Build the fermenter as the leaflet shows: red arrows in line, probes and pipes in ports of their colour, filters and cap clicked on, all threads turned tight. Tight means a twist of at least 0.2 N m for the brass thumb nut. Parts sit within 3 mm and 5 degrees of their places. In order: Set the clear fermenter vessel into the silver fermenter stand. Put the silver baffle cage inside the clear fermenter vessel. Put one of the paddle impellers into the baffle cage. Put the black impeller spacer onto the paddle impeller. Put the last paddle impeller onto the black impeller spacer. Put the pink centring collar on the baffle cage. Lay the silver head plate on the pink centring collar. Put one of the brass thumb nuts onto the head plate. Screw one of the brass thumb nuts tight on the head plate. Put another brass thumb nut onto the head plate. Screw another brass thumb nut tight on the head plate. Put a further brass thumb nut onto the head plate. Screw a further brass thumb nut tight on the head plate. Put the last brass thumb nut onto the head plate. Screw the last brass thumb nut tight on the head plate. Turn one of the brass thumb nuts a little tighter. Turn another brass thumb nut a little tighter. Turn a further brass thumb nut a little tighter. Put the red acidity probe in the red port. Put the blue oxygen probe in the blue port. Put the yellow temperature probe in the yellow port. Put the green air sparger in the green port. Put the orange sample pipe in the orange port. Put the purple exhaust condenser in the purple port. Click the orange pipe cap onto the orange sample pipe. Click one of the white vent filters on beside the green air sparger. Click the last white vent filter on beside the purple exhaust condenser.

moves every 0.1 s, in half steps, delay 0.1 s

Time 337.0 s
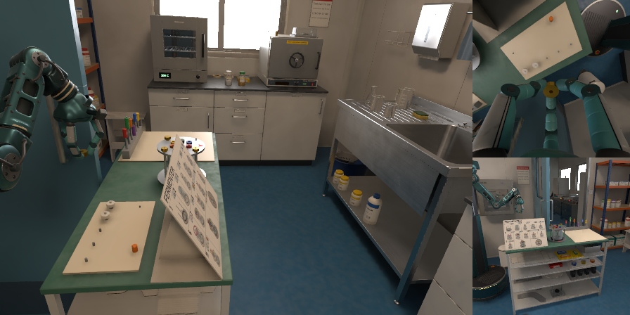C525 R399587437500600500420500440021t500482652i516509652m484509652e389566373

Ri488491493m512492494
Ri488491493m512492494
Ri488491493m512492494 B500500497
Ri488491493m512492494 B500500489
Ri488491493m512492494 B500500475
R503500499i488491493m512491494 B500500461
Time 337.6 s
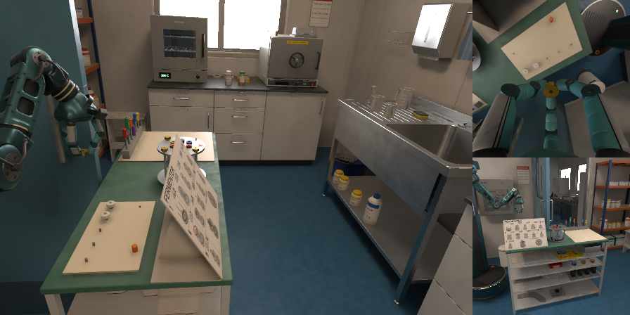C525 R402587437500600500419500442021t500482652i516509652m484509652e391566372

Ri488491494m512491494 B500500449
Ri488491493m512491493 B500500439
R503498499i488491493m512491493 B500500431
Ri488491493m512491494 B500500424
Ri488491493m512492494 B500500420
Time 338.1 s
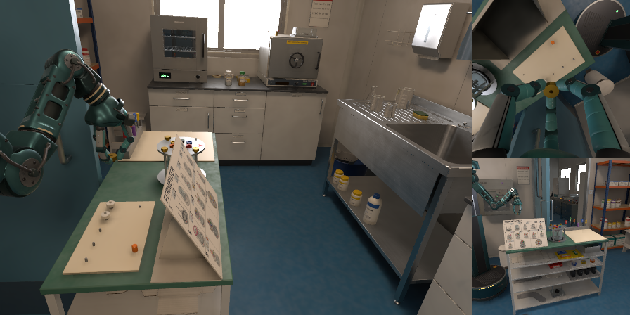C525 R425587432500600500410500457020t500482652i516509652m484509652e402566370

Ri488491493m512492494 B500500418
R502500499i488491493m512491493 B500500419
Ri488491493m512491493 B500500422
Ri488491493m512491493 B500500427
R498498500i488491493m512491493 B500500435
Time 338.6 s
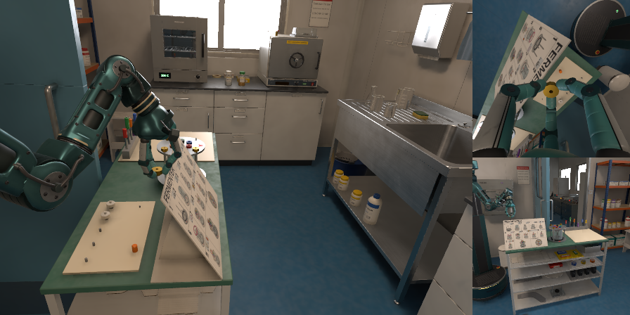C525 R458587414500600500401500484020t500482652i516509652m484509652e419566361

Ri488491493m512491493 B500500444
Ri488491493m512491493 B500500455
R498500502t500512494i488491493m512491494 B500500467
R498500502i488491493m512491494 B500500481
Ri488490493m512491494
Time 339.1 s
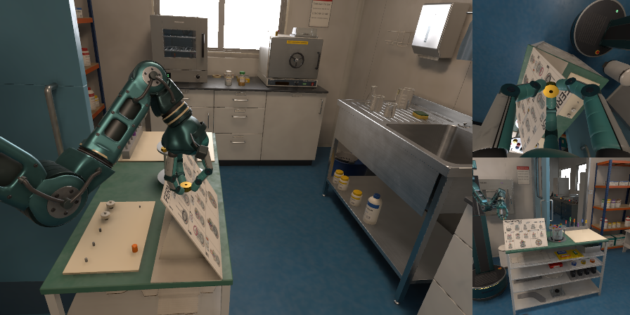C525 R477587398500600500400500503020t500482652i516509652m484509652e429566353

R496498503i488490493m512491493
Rt500511495i488490493m512491493
Ri488490493m512491493
Ri488490493m512491494
Ri488490493m512491494
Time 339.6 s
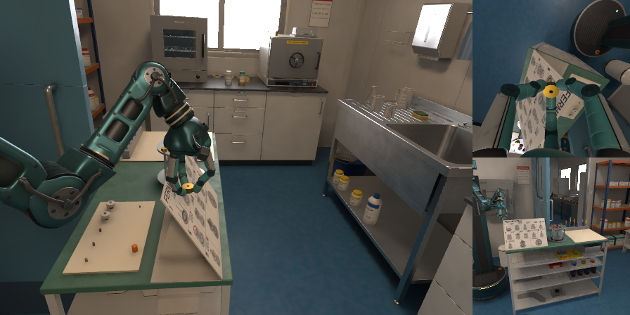C525 R477586397500600500400500504020t500482652i516509652m484509652e429566353

Ri488490493m512491494
Ri488490493m512491493
R500500500i488490493m512491493
Ri488490493m512491493
Ri488490493m512491493
Ri488490493m512491493 B504500498
Ri488490493m512491493 B512500493
Ri488490493m512491493 B524500486
